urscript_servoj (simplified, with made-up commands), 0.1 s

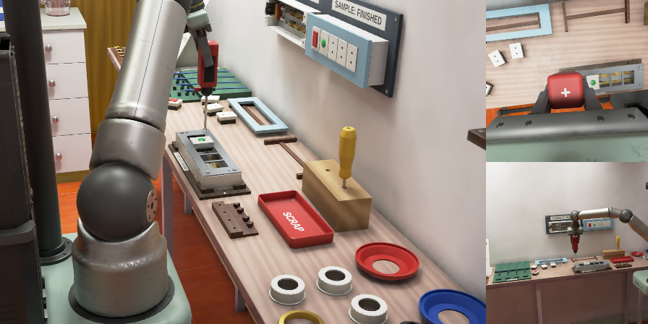R joints -61 43 17 53 -27 83 78, 333 595 232, 27 -3 -96, -3 -100 2, 42. Torso joints 412. Base. Camera -53 -848 619, 29 87 -40, 95 -31 3
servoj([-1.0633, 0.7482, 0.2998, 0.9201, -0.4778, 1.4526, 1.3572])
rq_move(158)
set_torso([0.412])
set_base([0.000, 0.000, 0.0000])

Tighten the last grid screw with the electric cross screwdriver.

servoj([-1.0621, 0.7500, 0.3000, 0.9285, -0.4756, 1.4438, 1.3589])
rq_move(189)
